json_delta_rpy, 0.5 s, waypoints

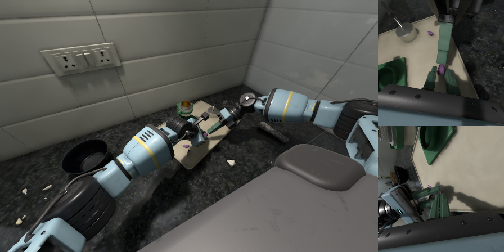R 497 -322 57, 17 74 -65, 7 -67 -74, 0. L 500 -290 40, 17 -67 -72, -95 9 -31, 21. Base. Head -27 45. Camera 167 -37 515, 63 -32 -71, -46 -89 0

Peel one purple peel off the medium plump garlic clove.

{"right": {"position": {"x": -0.3, "y": -0.1, "z": -0.1}, "rotation": {"roll": 0.0, "pitch": 0.6, "yaw": -0.4}}, "left": {"position": {"x": 0.2, "y": 0.4, "z": -0.1}, "rotation": {"roll": 0.0, "pitch": 0.1, "yaw": 0.0}, "grip": 0.00}}
